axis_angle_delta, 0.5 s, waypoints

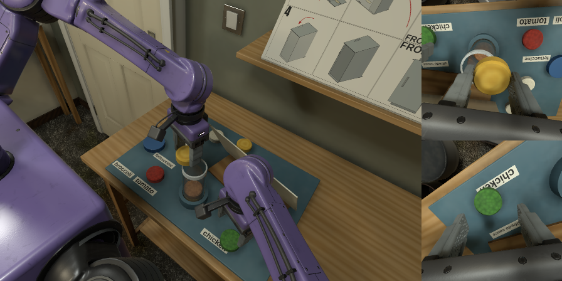R 340 -268 97, 0 0 -100, 32 95 0, 75. L 370 -87 203, -1 0 -100, 20 98 0, 53. Base. Camera 75 -360 682, 56 39 -73, 63 -77 7

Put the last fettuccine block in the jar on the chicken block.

right position: -0.3 -0.7 -3.0; rotation: -0.17 -0.16 -0.97 2.9
left position: 0.5 -2.2 -0.9; rotation: -0.74 -0.34 0.58 0.6; gripper: 5.2
base: 0.0 0.0 0.0
